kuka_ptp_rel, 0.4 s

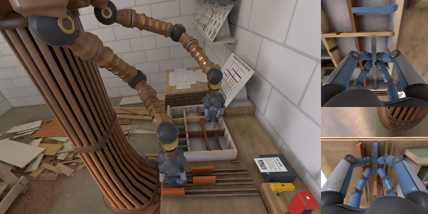R joints -68 46 129 118 -34 -86 -114, 401 -345 93, 0 0 -100, 70 71 0, 34, tips 0 -27 179, 27 0 179, 0 27 179, -27 0 179. L joints 23 69 -113 82 69 -67 -68, 656 36 126, 0 1 -100, 72 69 1, 15, tips 0 17 178, 17 -2 177, 2 -17 177, -17 2 177. Torso joints 630. Base. Camera 455 -780 793, -12 82 -56, 99 5 -13

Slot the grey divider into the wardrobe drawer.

R: PTP_REL {A1 0.01, A2 -0.10, A3 0.08, A4 -0.07, A5 0.25, A6 0.10, A7 -0.13}
R: GRIP(33.7)
L: PTP_REL {A1 -0.05, A2 -0.14, A3 0.05, A4 -0.28, A5 0.15, A6 0.13, A7 -0.39}
L: GRIP(0.0)
